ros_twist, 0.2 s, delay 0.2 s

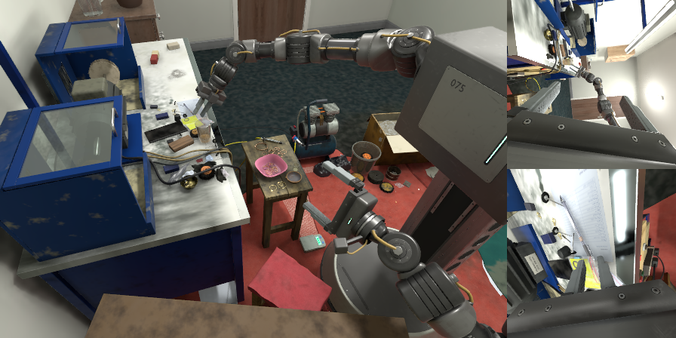R 605 -708 744, 60 0 -80, -80 0 -60, 22. L 451 -39 942, 32 -95 0, -31 -11 94, 110. Camera 744 327 1456, -24 -66 -72, -94 34 0

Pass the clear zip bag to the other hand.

right_twist: {linear: {x: 0.019, y: -0.003, z: -0.004}, angular: {x: 0.00, y: 0.00, z: 0.00}}
right_gripper: {position: 0.022}
left_twist: {linear: {x: 0.000, y: 0.000, z: 0.000}, angular: {x: 0.00, y: 0.00, z: 0.00}}
left_gripper: {position: 0.110}
